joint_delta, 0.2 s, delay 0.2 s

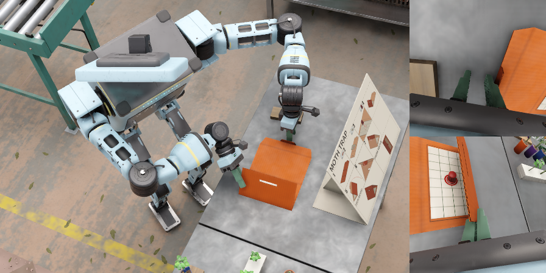R joints 112 0 -95 97 -148 98 53, 544 69 39, 74 -7 -67, 43 -71 56, 1. L joints 114 68 -85 111 -93 82 74, 484 341 26, 7 -10 -99, 51 -85 12, 27. Torso joints 332. Base. Camera 1449 -441 1787, -54 24 -81, 57 81 -13

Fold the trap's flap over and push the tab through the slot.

R499500501498503498499499 L498480506491499498511500 B500500500
